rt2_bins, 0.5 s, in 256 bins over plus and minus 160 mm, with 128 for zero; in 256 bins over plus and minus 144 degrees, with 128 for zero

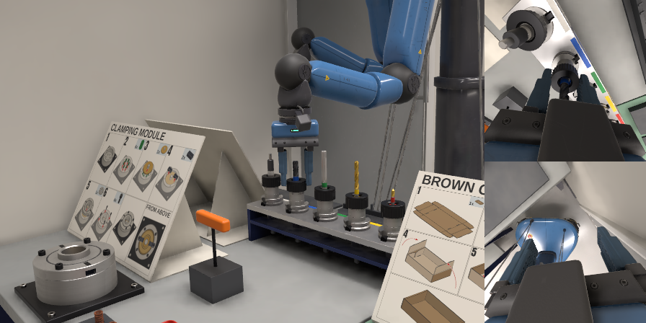R 347 -175 234, 18 3 -98, 20 -98 1, 94. L 420 427 157, 0 0 -100, -99 12 0, 41. Base. Camera 556 1497 427, -2 -98 -21, -100 3 -5

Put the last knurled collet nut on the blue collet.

0 128 128 128 128 128 128 0 128 128 128 128 128 99 103 128 128 128
